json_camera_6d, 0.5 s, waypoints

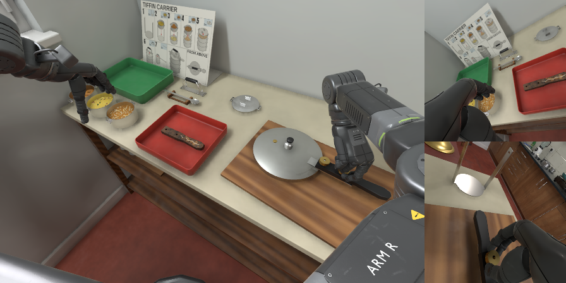R 357 75 570, 7 67 74, 24 71 -66, 17, tips 14 30 124, 24 61 125, 5 62 125, -10 43 56, -22 42 51. L -288 -97 536, 6 66 74, -22 74 -64, 96, tips 15 12 123, 21 -106 124, 4 -106 125, -13 -107 122, -28 -104 102. Base. Camera 1368, -7 -66 -75
{"right": {"position": [0.357, 0.075, 0.570], "rotation": [0.968, -0.226, 0.109, 0.241, 0.710, -0.662], "gripper": 0.017, "thumb": [0.014, 0.030, 0.124], "index": [0.024, 0.061, 0.125], "middle": [0.005, 0.062, 0.125], "ring": [-0.010, 0.043, 0.056], "little": [-0.022, 0.042, 0.051]}, "left": {"position": [-0.288, -0.097, 0.536], "rotation": [0.972, 0.127, -0.196, -0.224, 0.736, -0.638], "gripper": 0.096, "thumb": [0.015, 0.012, 0.123], "index": [0.021, -0.106, 0.124], "middle": [0.004, -0.106, 0.125], "ring": [-0.013, -0.107, 0.122], "little": [-0.028, -0.104, 0.102]}, "base": [0.000, 0.000, 0.000]}

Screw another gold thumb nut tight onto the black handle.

{"right": {"position": [0.356, 0.074, 0.569], "rotation": [0.869, -0.407, 0.280, 0.489, 0.629, -0.605], "gripper": 0.021, "thumb": [0.014, 0.027, 0.124], "index": [0.024, 0.063, 0.126], "middle": [0.005, 0.065, 0.126], "ring": [-0.011, 0.043, 0.056], "little": [-0.022, 0.042, 0.051]}, "left": {"position": [-0.288, -0.097, 0.536], "rotation": [0.972, 0.126, -0.197, -0.224, 0.736, -0.638], "gripper": 0.096, "thumb": [0.015, 0.012, 0.123], "index": [0.021, -0.106, 0.124], "middle": [0.004, -0.106, 0.125], "ring": [-0.013, -0.107, 0.122], "little": [-0.028, -0.104, 0.102]}, "base": [0.000, 0.000, 0.000]}
